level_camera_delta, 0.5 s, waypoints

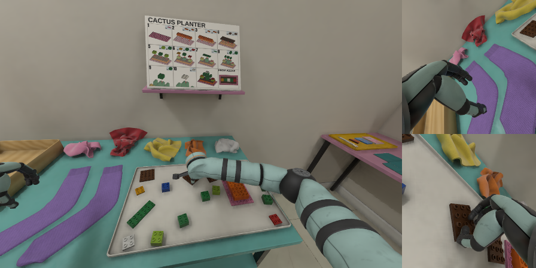R -11 495 432, 0 100 0, -8 0 100, 8, tips 15 25 90, 15 54 91, 5 37 62. L -426 320 216, 0 100 0, 33 0 -95, 53, tips 13 -6 104, 18 -72 106, 3 -72 105. Base. Head -15 18. Camera 505, 3 51 86, 100 -6 0

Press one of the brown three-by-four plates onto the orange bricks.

R500504500500500500493t500504501i500493501m500500500 L500500501500500500501t500499500i500499500m500500500 B500500500 E500500
